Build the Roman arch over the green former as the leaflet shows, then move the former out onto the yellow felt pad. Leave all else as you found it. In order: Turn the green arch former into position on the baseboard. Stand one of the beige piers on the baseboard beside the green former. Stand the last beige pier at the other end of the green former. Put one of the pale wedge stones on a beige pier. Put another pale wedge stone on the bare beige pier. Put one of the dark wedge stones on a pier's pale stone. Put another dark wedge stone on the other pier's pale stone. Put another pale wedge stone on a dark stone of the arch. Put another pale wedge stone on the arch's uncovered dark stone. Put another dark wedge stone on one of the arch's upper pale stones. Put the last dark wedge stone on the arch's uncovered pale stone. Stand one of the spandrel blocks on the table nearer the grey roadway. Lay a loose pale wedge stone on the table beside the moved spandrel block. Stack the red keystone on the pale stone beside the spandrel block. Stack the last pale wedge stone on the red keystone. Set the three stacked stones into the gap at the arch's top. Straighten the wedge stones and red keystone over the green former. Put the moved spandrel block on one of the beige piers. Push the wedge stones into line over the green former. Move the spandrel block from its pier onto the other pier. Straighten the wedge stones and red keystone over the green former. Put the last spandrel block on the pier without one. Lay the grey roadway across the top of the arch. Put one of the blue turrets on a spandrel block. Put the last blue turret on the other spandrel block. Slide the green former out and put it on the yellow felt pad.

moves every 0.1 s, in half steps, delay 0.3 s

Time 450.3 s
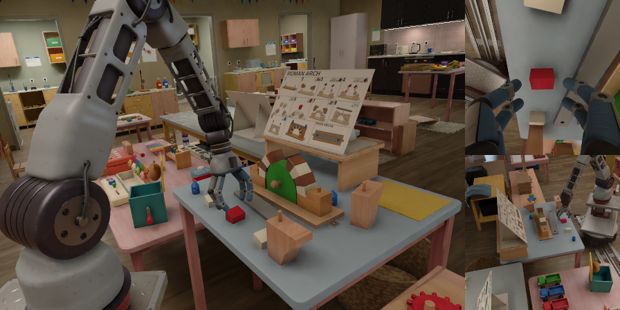C518 R493599454514597481581500559066t518459646i518541647m482541647r482459646e455465415

hold
hold
R500502500r500501500
R500512500t500504500i500496500m500496500r500504500
R500526500t500505500i500495500m500495500r500505500
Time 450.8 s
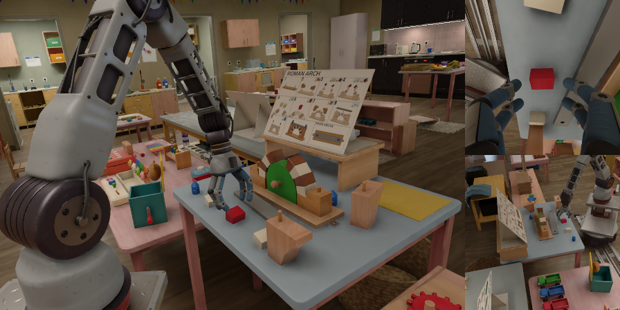C518 R493599454514597481581500559066t518459646i518541647m482541647r482459646e455465415

R500534500t500505500i500495500m500495500r500505500
R500534500t500505500i500495500m500495500r500505500
R500530500t500505500i500495500m500495500r500505500
R498524499t500505500i500495500m500495500r500505500
R500516500t500505500i500495500m500495500r500505500
